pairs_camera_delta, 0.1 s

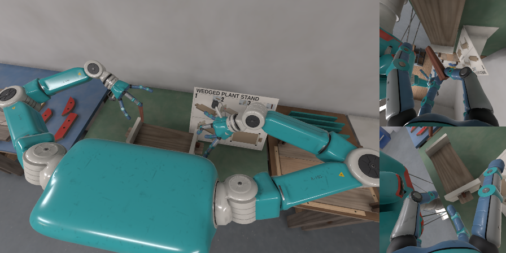R 54 31 684, -70 30 65, 72 36 60, 30, tips 0 -22 123, 95 0 110, 0 21 123, -93 0 111. L -217 -97 764, 74 60 31, -25 -18 95, 5, tips 0 13 122, 76 0 121, 0 -5 123, -76 0 121. Base. Camera 878, 2 -57 -82

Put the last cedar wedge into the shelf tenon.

R: position x=+8 y=+10 z=-6 rotation rx=-3.0 ry=+0.5 rz=+2.0 grip=+1 thumb thumb_x=+0 thumb_y=-1 thumb_z=+0 index index_x=+2 index_y=+0 index_z=-2 middle middle_x=+0 middle_y=+1 middle_z=+0 ring ring_x=-3 ring_y=+0 ring_z=-3 | L: position x=-12 y=+0 z=+1 rotation rx=+2.2 ry=+2.9 rz=+2.3 grip=-5 thumb thumb_x=+0 thumb_y=-24 thumb_z=-16 index index_x=+0 index_y=+0 index_z=+0 middle middle_x=+0 middle_y=+31 middle_z=-28 ring ring_x=+0 ring_y=+0 ring_z=+0 | base forward=+0 left=+0 turn_left=+0.0
